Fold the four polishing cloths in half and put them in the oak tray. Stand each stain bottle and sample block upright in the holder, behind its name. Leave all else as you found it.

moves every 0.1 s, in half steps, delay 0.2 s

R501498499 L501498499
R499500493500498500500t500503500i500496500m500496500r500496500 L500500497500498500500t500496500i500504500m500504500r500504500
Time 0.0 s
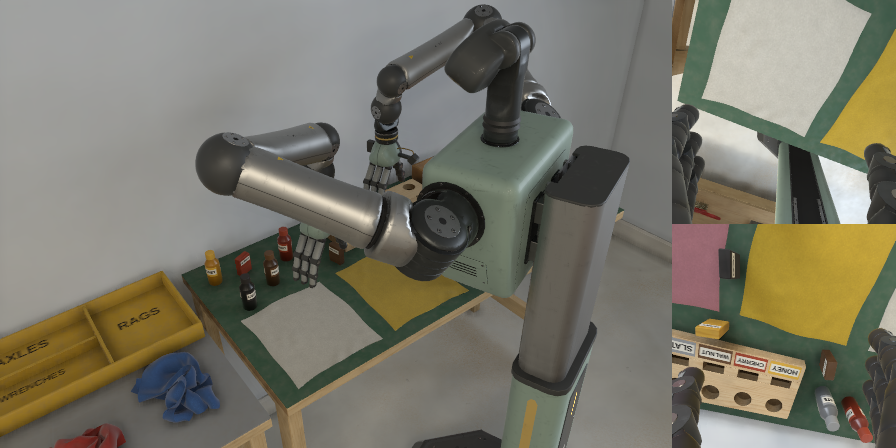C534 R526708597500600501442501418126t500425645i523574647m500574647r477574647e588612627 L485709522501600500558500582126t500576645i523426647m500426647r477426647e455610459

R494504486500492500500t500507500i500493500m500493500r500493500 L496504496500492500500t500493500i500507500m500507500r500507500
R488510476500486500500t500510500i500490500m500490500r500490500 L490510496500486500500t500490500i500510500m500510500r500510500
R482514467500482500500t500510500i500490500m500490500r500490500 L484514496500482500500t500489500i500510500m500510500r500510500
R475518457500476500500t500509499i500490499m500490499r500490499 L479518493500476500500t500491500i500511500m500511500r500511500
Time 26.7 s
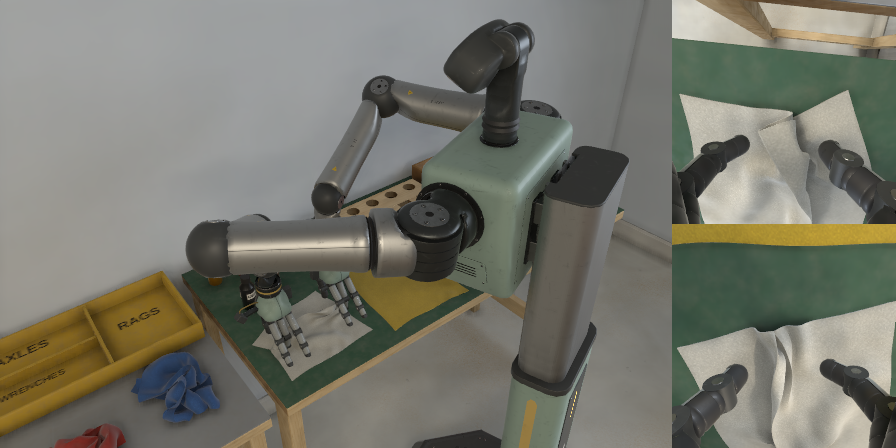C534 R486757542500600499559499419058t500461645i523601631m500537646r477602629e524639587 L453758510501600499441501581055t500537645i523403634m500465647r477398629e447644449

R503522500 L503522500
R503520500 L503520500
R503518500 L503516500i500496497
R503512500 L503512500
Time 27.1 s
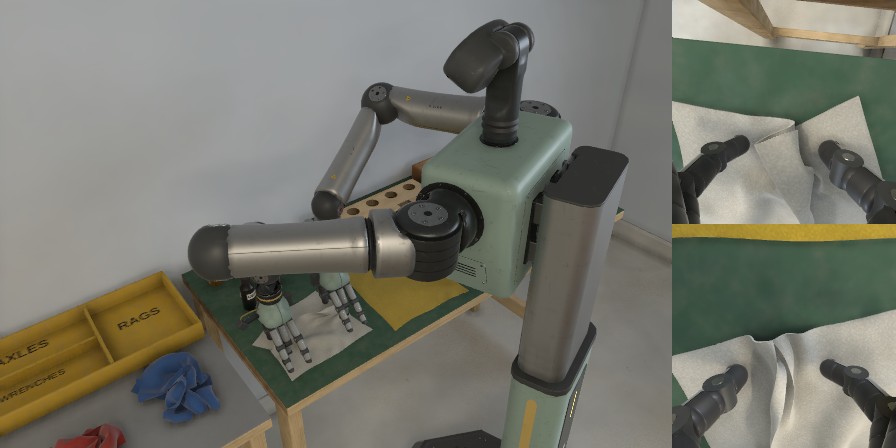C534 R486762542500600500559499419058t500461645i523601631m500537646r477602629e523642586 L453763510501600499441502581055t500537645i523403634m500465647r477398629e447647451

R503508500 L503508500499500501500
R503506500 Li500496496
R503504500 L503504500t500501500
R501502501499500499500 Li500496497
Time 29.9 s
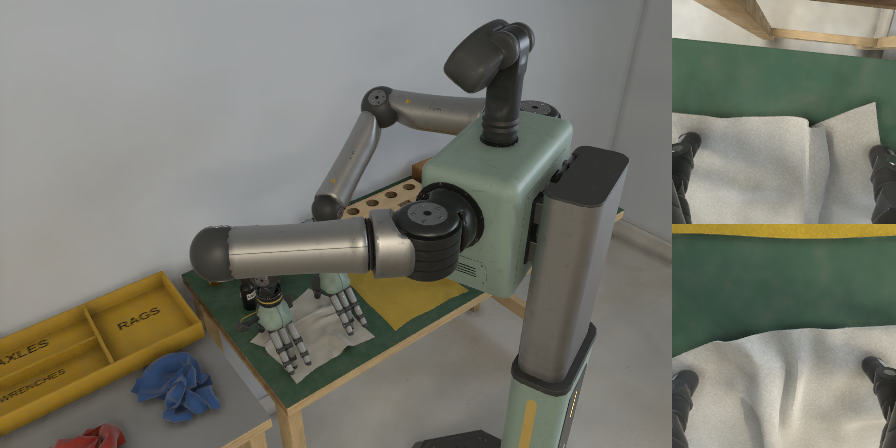C534 R487764541501600499559499419126t500423642i523601631m500570647r477602629e523645586 L452765511500600499441501580126t500578644i523399631m500425647r477398629e447649452

Rt500507503 L501502501t500496502
Rt500508503m500499500 Lt500495502
Rt500509503 Lm500502501
hold
R506502497t500509503 L503502500499500499500t500496502
Rt500509503m500498501 Lm500503501
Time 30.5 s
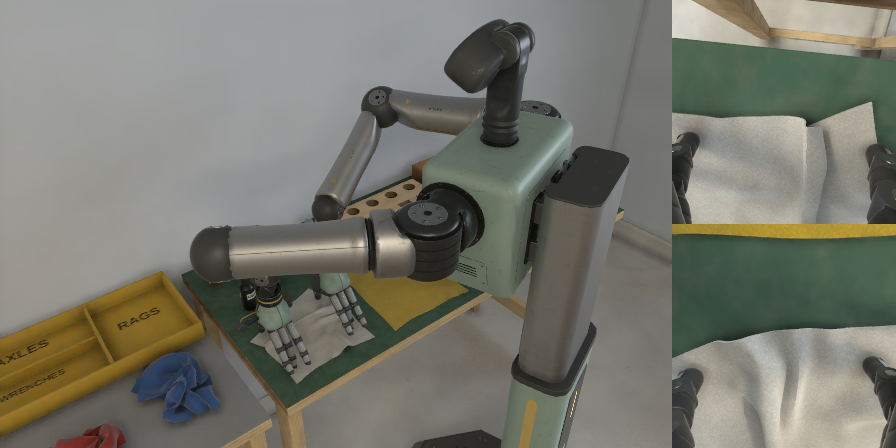C534 R487764542500600500559500419126t500425644i523601631m500571646r477602629e523645586 L452765511500600500441500580126t500577645i523399631m500424646r477398629e447649452

L503502500t500496502
Rt500509502 Lm500504501
hold
L503502500t500496501
R504502496 L501502501
Rt500507502m500498500
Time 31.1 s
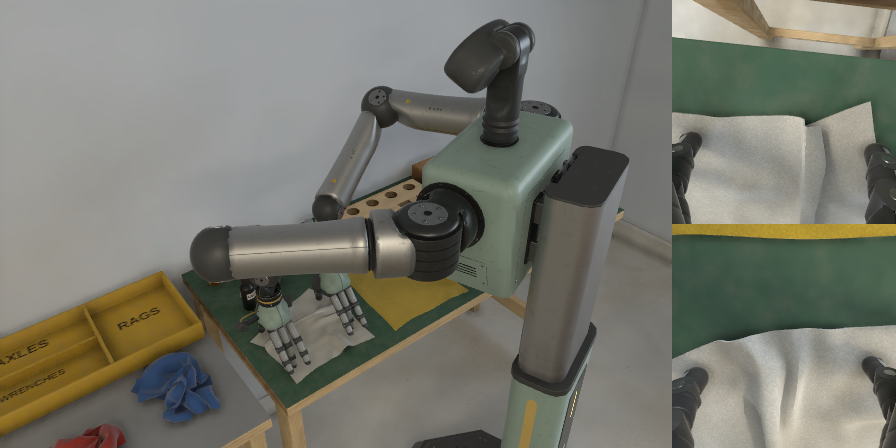C534 R487764541500600500559500419125t500429645i523601631m500571647r477602629e523645586 L452765512500600500440500580126t500576645i523399630m500426647r477398629e447649452

hold
Rt500506502
R506502497 L503502500m500501501
Lt500498501
hold
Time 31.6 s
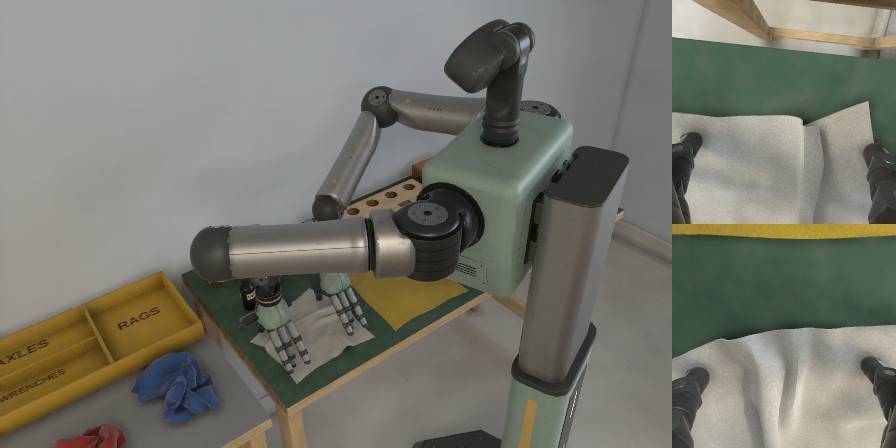C534 R487764541500600500559500419123t500429645i523601631m500569646r477602629e523645585 L452765512500600500440500580126t500575645i523399630m500427647r477398629e447649452

Rt500505503m500500501
Lt500499501
Rt500505502
L503500500t500497500i500499499m500504500
Rm500501500 L503496500t500493499m500507499
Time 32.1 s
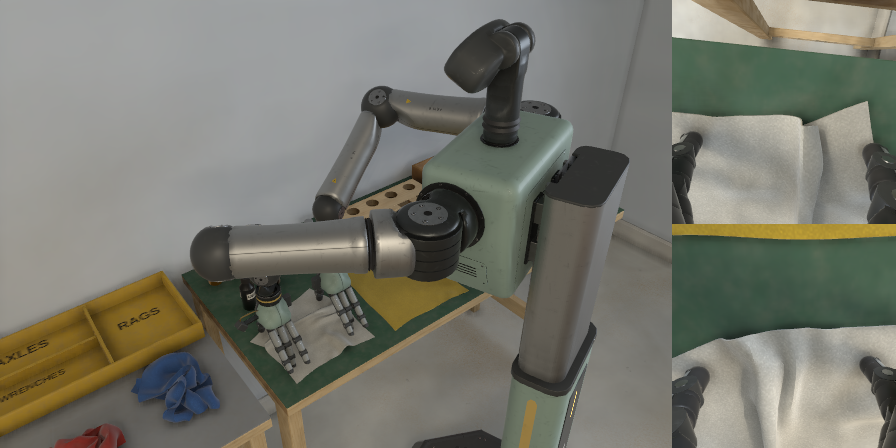C534 R487764541500600500559500419122t500429646i523601631m500569647r477602629e523644586 L452765512500600500440500580126t500574645i523399630m500427647r477398629e447649452

L503490500497500497500t500490499m500509499
Rt500504501m500501499 L503484500496500499500t500489499m500509499
L503480500496500499500t500491500i500498498m500509500
L503478500t500493500m500510500
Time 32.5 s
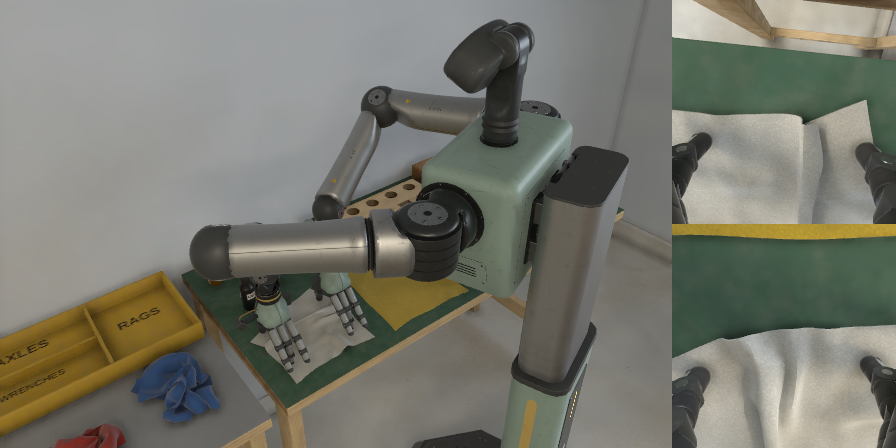C534 R487764541500600500559500419123t500430646i523601631m500569647r477602629e523644586 L452763512501600499440502580114t500567645i523399631m500435647r477398629e447648453

Rt500503501 L504480499497500497500t500494500m500511500
L506482497t500494500m500512500
L506486494t500493500m500512500
L507488493497500500500t500493500m500512500
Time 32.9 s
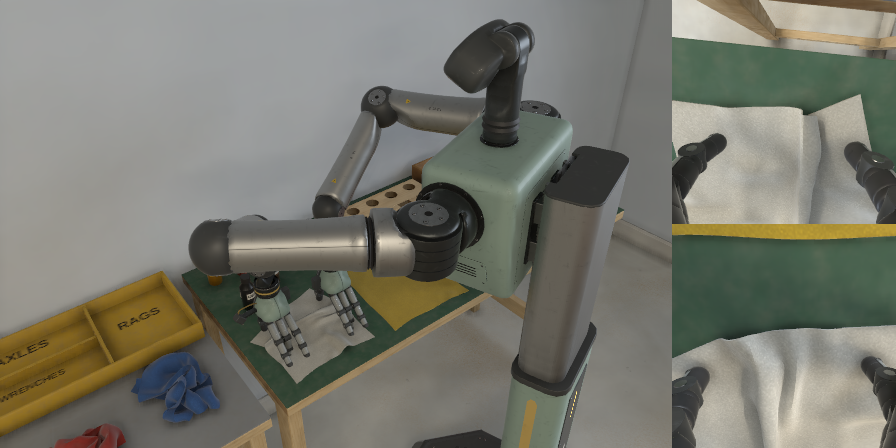C534 R487764541500600500559500419124t500429645i523601631m500570646r477602629e523644586 L452759512503600496441505580093t500558645i523400631m500448647r477398629e447646453

Rt500503500 L509492492t500492500m500511500
L513494490t500492500m500510500
L514496486t500491500m500505500
Rt500503501 L513496485t500491500m500504500
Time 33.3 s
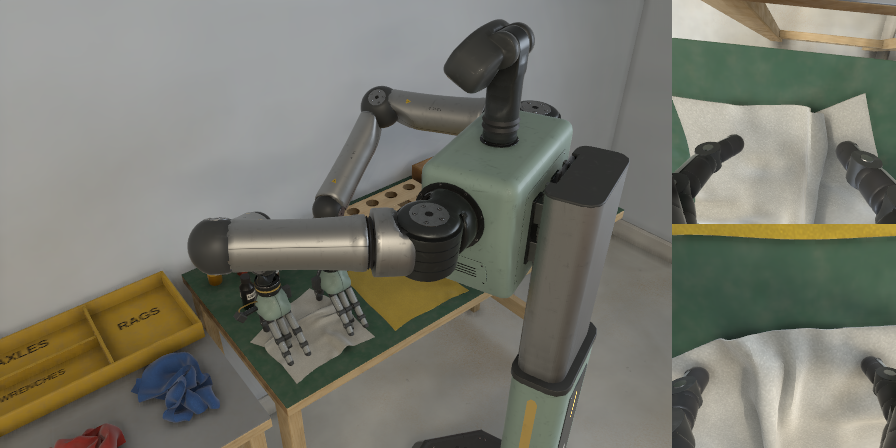C534 R487764541500600500559500419124t500429645i523601631m500570646r477602629e523644586 L453757510503600495441506580072t500551645i523400631m500461647r477398629e447645452

L513498485t500491500
L514498486t500491500
L516498485t500495499i500498498m500510498r500500501
L516498485t500482496i500501500m500530491r500503503
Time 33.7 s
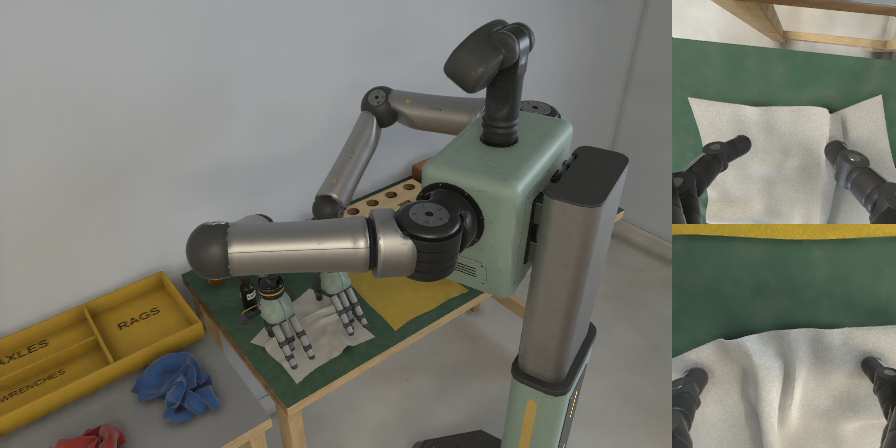C534 R487764541500600500559500419124t500428644i523601631m500570646r477602629e523645586 L456757507503600495441506580058t500541645i523400631m500466647r477398629e447645449

L516498485t500499499i500497497m500499500r500500501
Rt500503502 L514500486t500496500i500496497m500501501
L514500486t500504501i500496496m500484504r500499499
L514498486t500502501i500496496m500490502
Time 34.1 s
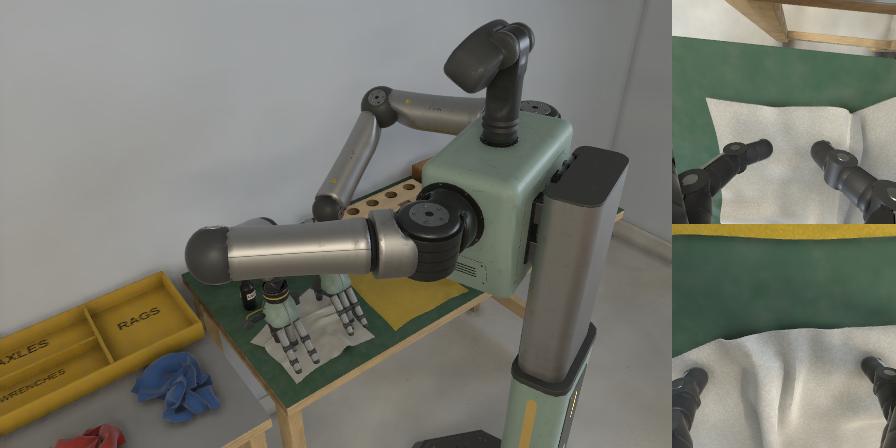C534 R487764541500600500559500419124t500428644i523601631m500570646r477602629e523645586 L459757503503600495441506580035t500532644i523402633m500479644r477398630e447645446

L513498485i500498498m500492501r500498498
L513498485
L511498489
L510498493
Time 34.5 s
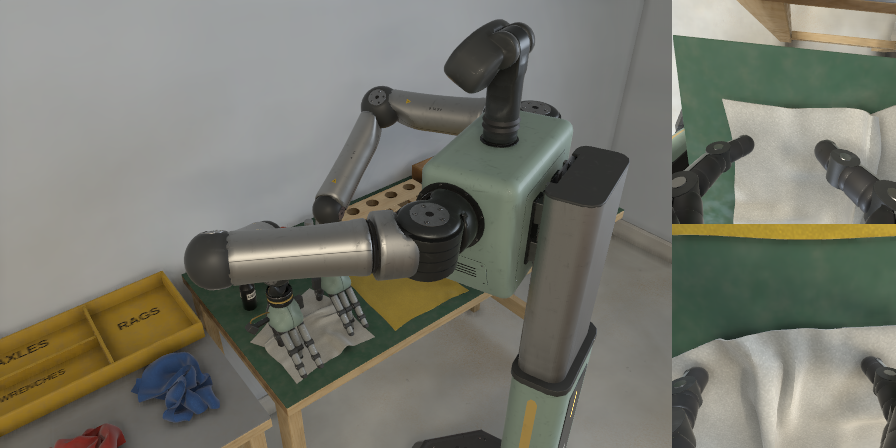C534 R487764541500600500559500419124t500428645i523601631m500570646r477602629e523644586 L461757500503600495441506580049t500534645i523398629m500468647r477400631e447645443

Rt500503501
hold
L503498500
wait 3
Rt500503500 L501502501
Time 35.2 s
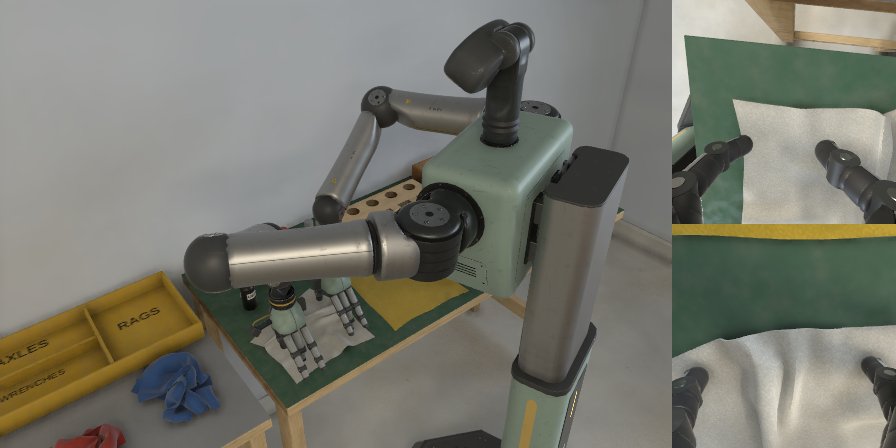C534 R487764541500600500559500419124t500428645i523601631m500570646r477602629e523644586 L462757498503600495441506580050t500534645i523397629m500467647r477400631e448645442

L501506501
L503512500501500499500
L503518500
L501522499
L503522500500502500500
